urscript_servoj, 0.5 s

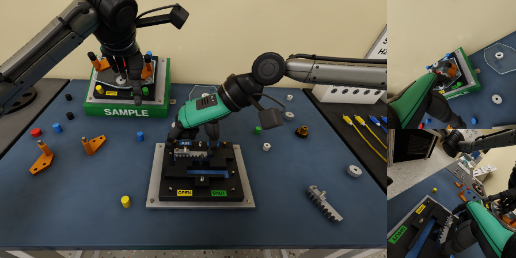R joints 124 65 -114 121 118 -44 -33, 440 -108 59, 1 9 -100, 24 97 9, 54, tips 16 0 125, 15 96 125, 6 43 70, -10 41 61, -22 40 55. L joints 85 12 -55 89 36 -101 54, 596 -10 133, 0 0 -100, -100 0 0, 96, tips 15 12 123, 21 -106 124, 4 -106 125, -13 -107 122, -28 -104 102. Torso joints 181. Base. Head -16 32. Camera 175 -24 380, 69 -23 -68, -26 -96 6
servoj([2.1622, 1.1327, -1.9942, 2.1092, 2.0607, -0.7741, -0.5821]) # right
rq_move(111) # right
set_thumb([0.016, 0.000, 0.125]) # right
set_index([0.015, 0.096, 0.125]) # right
set_middle([0.006, 0.043, 0.070]) # right
set_ring([-0.010, 0.041, 0.061]) # right
set_little([-0.022, 0.040, 0.055]) # right
servoj([1.4790, 0.2124, -0.9564, 1.5593, 0.6295, -1.7628, 0.9468]) # left
rq_move(0) # left
set_thumb([0.015, 0.012, 0.123]) # left
set_index([0.021, -0.106, 0.124]) # left
set_middle([0.004, -0.106, 0.125]) # left
set_ring([-0.013, -0.107, 0.122]) # left
set_little([-0.028, -0.104, 0.102]) # left
set_torso([0.181])
set_base([0.000, 0.000, 0.0000])
set_head([-0.2728, 0.5575])

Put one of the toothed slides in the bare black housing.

servoj([1.8198, 1.1732, -1.6152, 2.1104, 1.9268, -0.8952, -0.5182]) # right
rq_move(84) # right
set_thumb([0.014, -0.010, 0.123]) # right
set_index([0.015, 0.095, 0.126]) # right
set_middle([0.006, 0.043, 0.074]) # right
set_ring([-0.010, 0.040, 0.066]) # right
set_little([-0.022, 0.040, 0.058]) # right
servoj([1.4826, 0.2095, -0.9562, 1.5570, 0.6297, -1.7650, 0.9464]) # left
set_middle([0.004, -0.107, 0.125]) # left
set_torso([0.180])
set_base([0.000, 0.000, -0.0002])
set_head([-0.2755, 0.5563])
